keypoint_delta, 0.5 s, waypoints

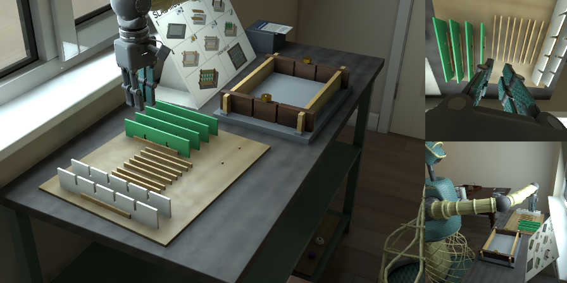R -167 588 1160, 2 100 0, -69 1 -72, 22. Camera 754, 0 52 85, 100 0 0

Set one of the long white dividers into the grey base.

R480511490494500501495499499
